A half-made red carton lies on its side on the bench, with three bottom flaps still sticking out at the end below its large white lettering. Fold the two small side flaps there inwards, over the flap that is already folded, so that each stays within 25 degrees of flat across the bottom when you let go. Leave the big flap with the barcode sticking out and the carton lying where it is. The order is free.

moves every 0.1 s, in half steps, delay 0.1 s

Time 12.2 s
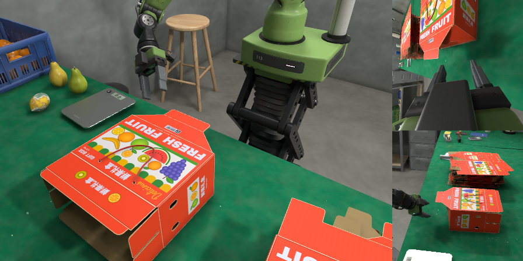C537 R467617453516561422425559530068e491536507

hold
hold
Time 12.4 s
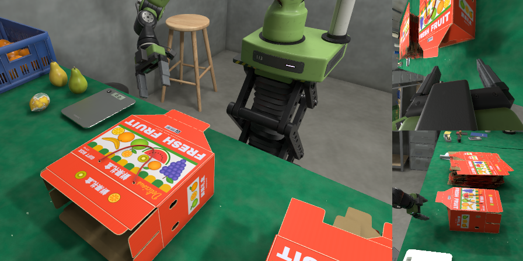C537 R467616454516562423425558531094e491535507

hold
hold
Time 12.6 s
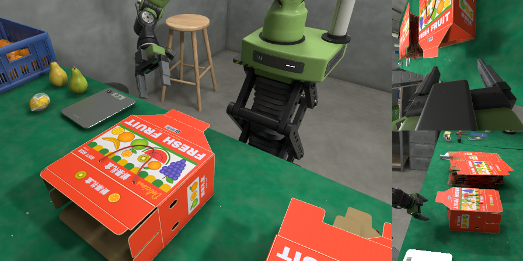C537 R467616454516562423425558531094e491535507

hold
hold
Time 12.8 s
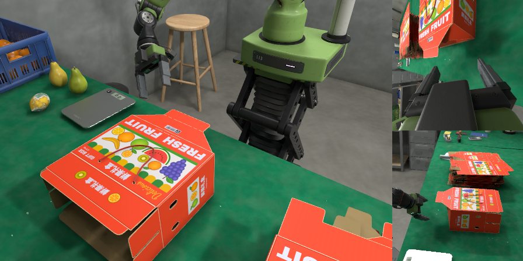C537 R467616454516562423425558531094e491535507

hold
hold
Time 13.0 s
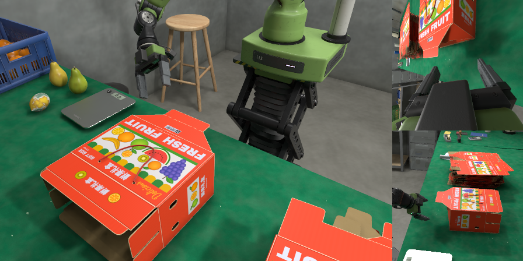C537 R467616454516562423425558531094e491535507

hold
hold
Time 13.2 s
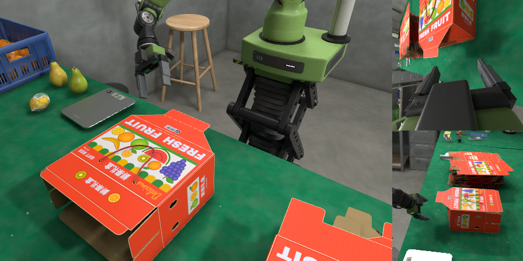C537 R467616454516562423425558531094e491535507

done
